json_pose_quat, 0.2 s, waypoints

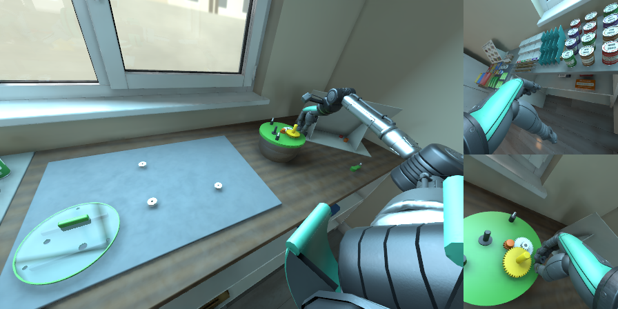R 409 -769 143, 3 -4 -100, 77 -64 5, 5, tips 14 36 124, 24 56 125, 7 56 125, -10 43 56, -22 42 51. L 387 430 212, 0 -1 -100, -86 -51 0, 96, tips 15 12 123, 21 -106 124, 4 -106 125, -13 -107 122, -28 -104 102. Base. Head -42 29. Camera 155 -59 461, 54 -59 -60, -66 -74 14
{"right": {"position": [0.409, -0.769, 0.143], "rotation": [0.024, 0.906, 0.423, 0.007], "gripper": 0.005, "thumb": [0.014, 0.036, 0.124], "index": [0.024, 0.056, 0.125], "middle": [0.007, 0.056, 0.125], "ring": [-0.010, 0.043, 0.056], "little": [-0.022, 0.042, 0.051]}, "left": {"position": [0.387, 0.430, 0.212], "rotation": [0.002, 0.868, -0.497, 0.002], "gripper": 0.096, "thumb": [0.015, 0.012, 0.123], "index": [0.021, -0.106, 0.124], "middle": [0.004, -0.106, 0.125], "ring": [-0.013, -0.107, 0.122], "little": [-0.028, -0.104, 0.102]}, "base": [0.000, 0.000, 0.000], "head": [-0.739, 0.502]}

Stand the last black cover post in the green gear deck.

{"right": {"position": [0.409, -0.770, 0.133], "rotation": [0.020, 0.906, 0.424, 0.004], "gripper": 0.003, "thumb": [0.014, 0.035, 0.124], "index": [0.024, 0.057, 0.125], "middle": [0.007, 0.055, 0.125], "little": [-0.021, 0.041, 0.052]}, "left": {"position": [0.389, 0.428, 0.212], "rotation": [0.002, 0.868, -0.497, 0.001]}}
